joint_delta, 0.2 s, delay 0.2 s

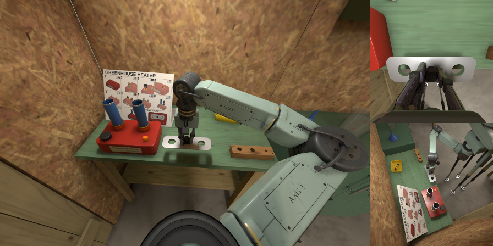R joints 59 99 -73 124 -73 98 -113, 605 31 921, 0 0 -100, 1 -100 0, 25. Torso joints 618. Base. Head 5 43. Camera 239 7 1353, 73 6 -68, 9 -100 0

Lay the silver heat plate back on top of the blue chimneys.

R398569558467588516598490 B500500500
